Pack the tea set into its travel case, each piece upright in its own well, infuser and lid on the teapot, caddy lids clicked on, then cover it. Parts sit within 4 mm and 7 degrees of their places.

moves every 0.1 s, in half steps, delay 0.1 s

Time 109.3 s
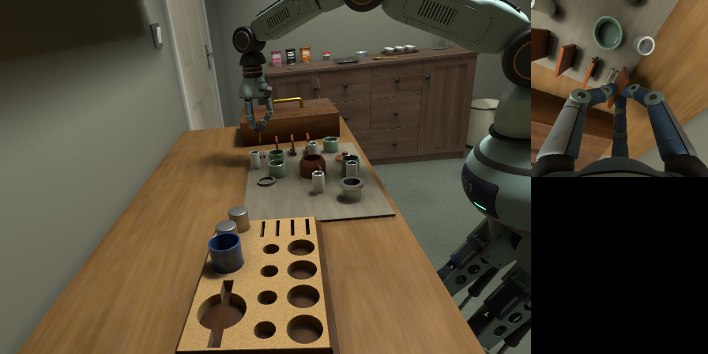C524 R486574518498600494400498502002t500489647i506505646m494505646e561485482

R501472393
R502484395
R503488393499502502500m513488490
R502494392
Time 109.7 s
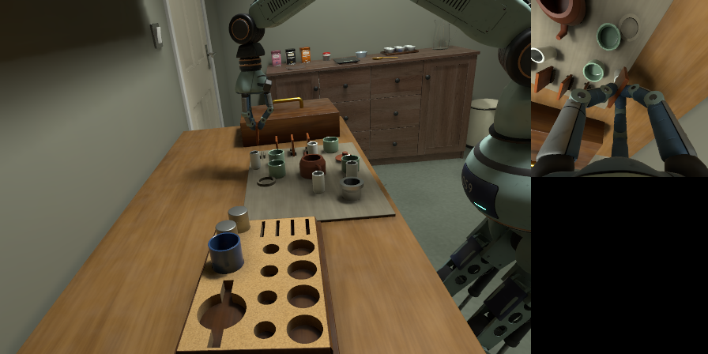C524 R486568495498600494400498503002t500489647i506505646m494505646e564474470

R503498390
R503502390
R503504393
R503508390498502499500i487487489m512487490
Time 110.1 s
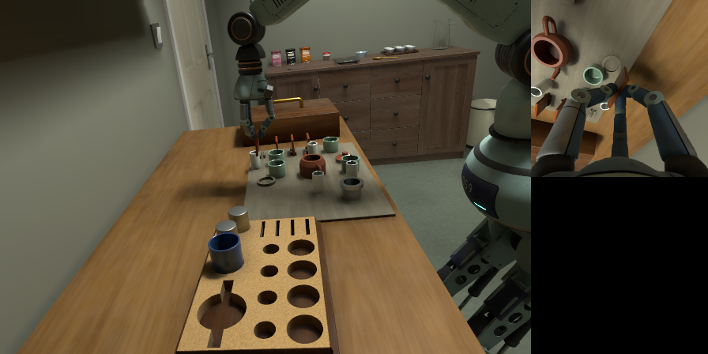C524 R487568472497600494400497503002t500488647i506505646m494505646e566470459

R502510392
R502512392
R502514392499500502500
R503518393
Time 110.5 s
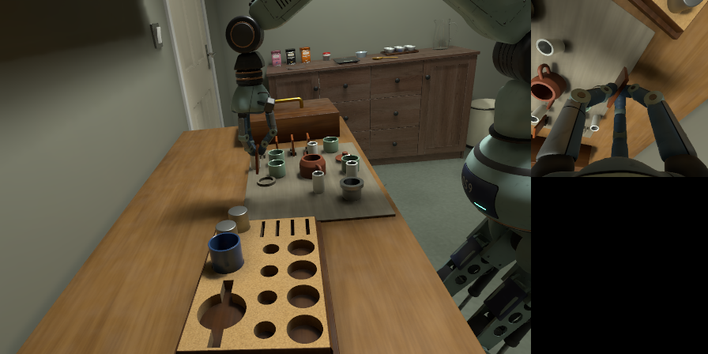C524 R487571448497600494400497504002t500488647i506505646m494505646e566469449

R505520395
R503522393497502500500
R502522398t500516491i488487490m511487491
R502524410
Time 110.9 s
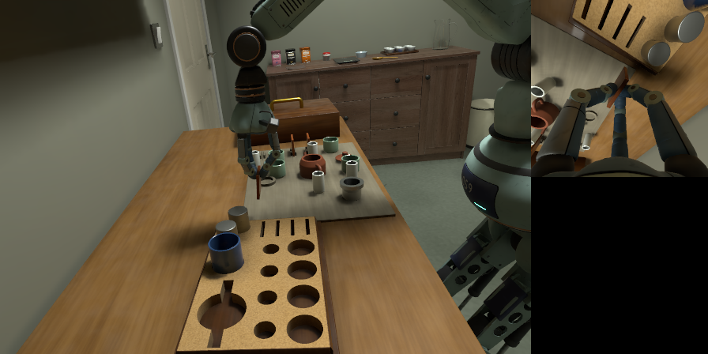C524 R488575425496600493400497505002t500488647i506505646m494505646e564471439

R502524426500500500500
R501520449
R500518469
R502510486
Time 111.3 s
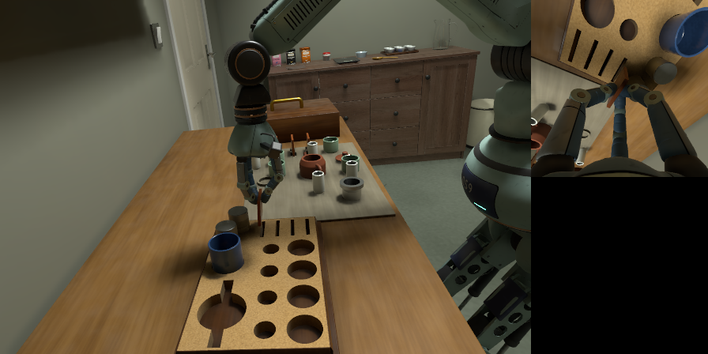C524 R488580410497600494400497505002t500488647i506504646m494504646e562475434

hold
hold
hold
R496502502501502490500t500517490i489487490m510487491
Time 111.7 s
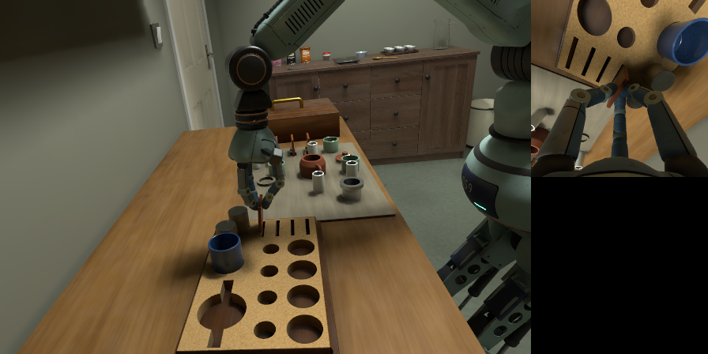C524 R488581409496600493400497505002t500488647i506504646m494504646e562475433

R494504500501502483500
R494508500502500488500
R499510502501500496500
R502514501
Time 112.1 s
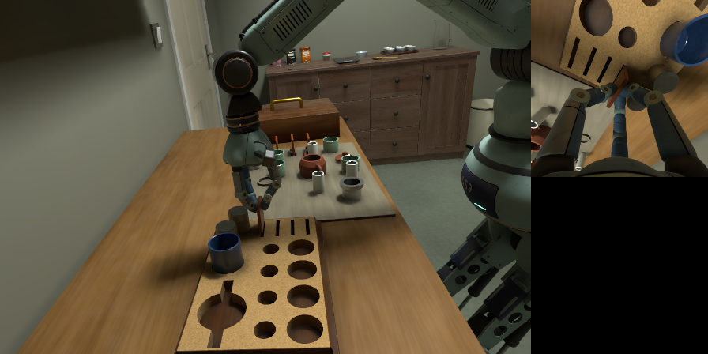C524 R488582409505600494400505506002t500488647i506504646m494504646e559480433

R500518500i490487491m509487492
R500520500
R500520500
R500516500
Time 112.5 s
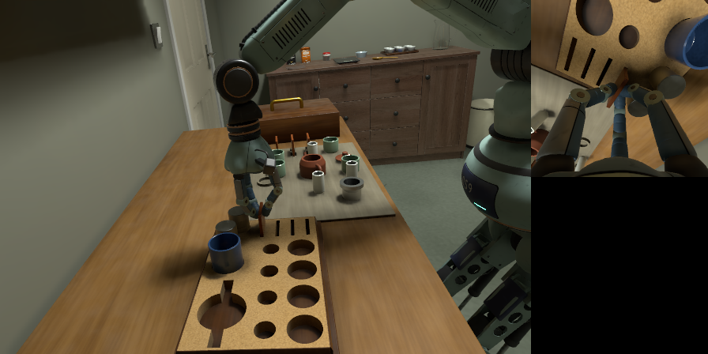C524 R488586409505600494400505506002t500488647i506504646m494504646e557482432

R500514500
hold
R500504500
Rt500518490i491487492m508486493
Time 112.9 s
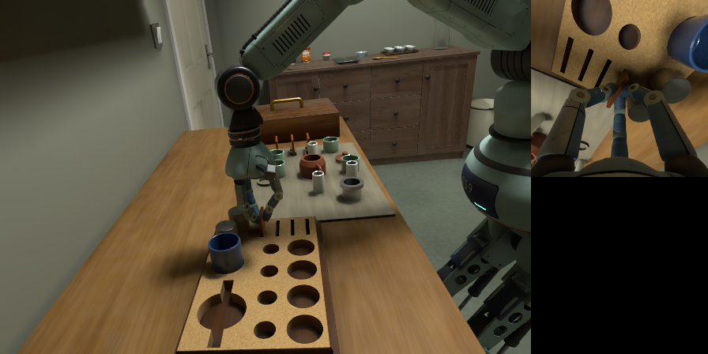C524 R488588409505600494400505506002t500488647i506504646m494504646e557483432

hold
Rt500514493i492492494m506490495
Rt500505498i497497498m502497498
Rt500499500i501500500m499501500
R500502500t500497500i503501500m497501500
Rt500495500i504502500m495502500
Rt500495499i508504500m493503500
Rt500497499m494503500
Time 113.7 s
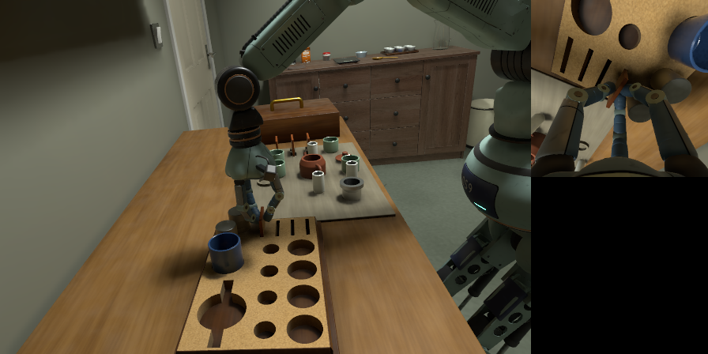C524 R488588409505600494400505506010t500483647i509506646m490506646e557483432

Rt500501499i504502500
R500496500t500502500
R500484503
R501470511
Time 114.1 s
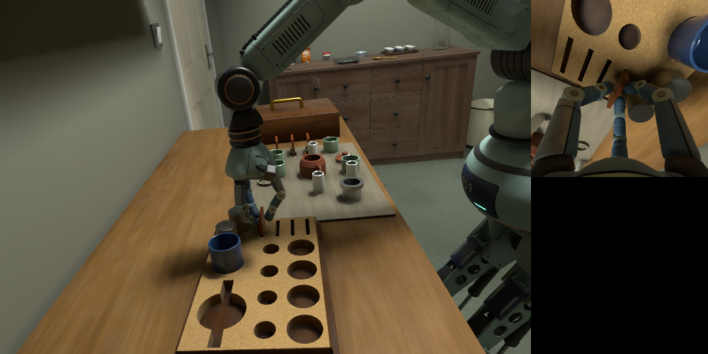C524 R488588409505600494400505506018t500483646i514509646m486509646e557482433

R503460539
R505458569502500501500
R508466590502498501500
R509474601502498501500t500498500i502501500m498501500
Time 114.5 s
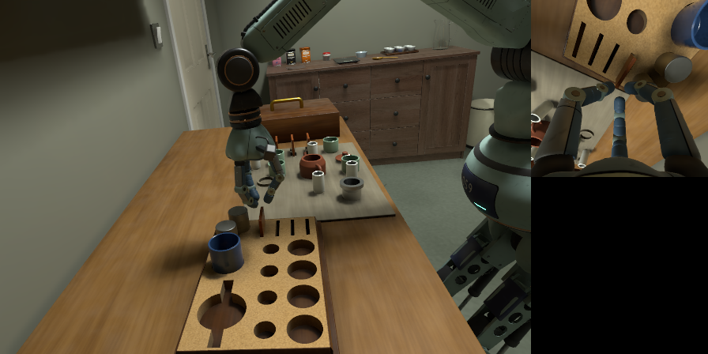C524 R489579420504600495400504506018t500483647i514509646m486509646e561475439

R508482606503498503500
R508488609
R510492610502500501500
R510496610503498503500
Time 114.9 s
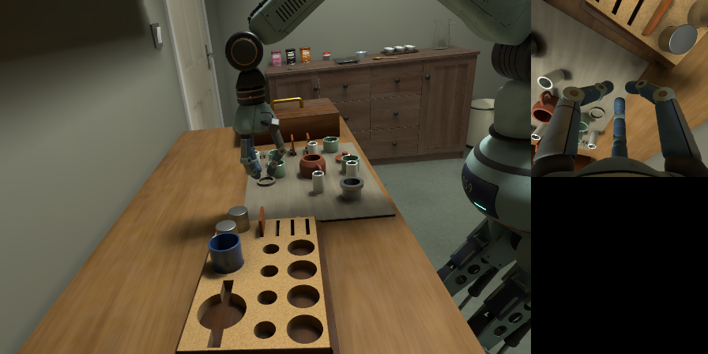C524 R491576444503600496400503505021t500481647i516510646m484510646e564470450

R508498611
R508500611503500503500
R508502609503500503500
R510502610503498503500
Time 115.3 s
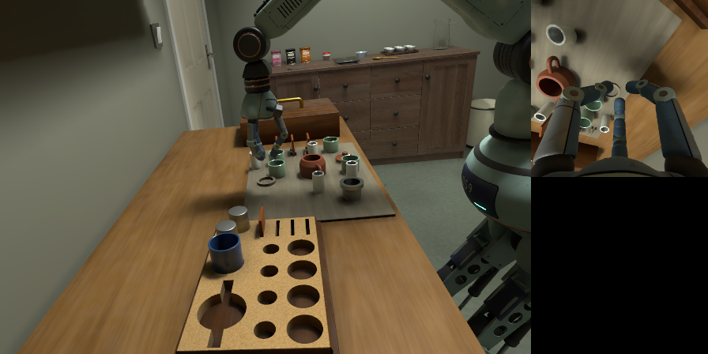C524 R493576468500600497400501504022t500481647i516510646m484510646e566469460

R510504610
R510506610503498503500
R510510610
R510512610503500503500
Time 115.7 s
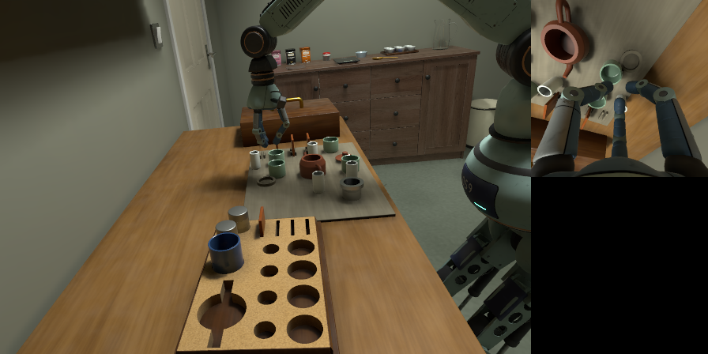C524 R495577492499600498400499503022t500481647i516510646m484510646e566472470

R508512611503500503500
R509514607503498503500
R510516600
R508518587
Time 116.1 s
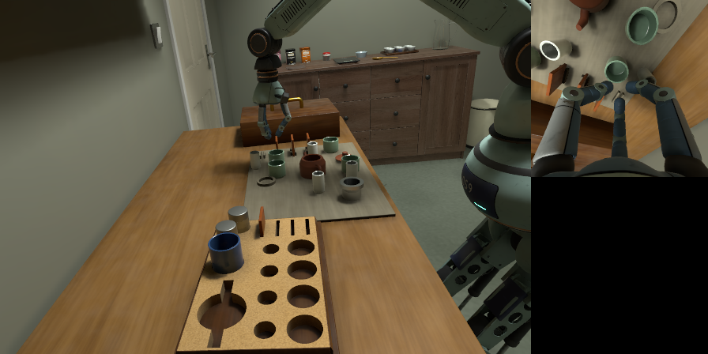C524 R497580516497600499400497502022t500481647i516510646m484510646e566478481

R504520564503500503500
R503518539
R501510517
hold
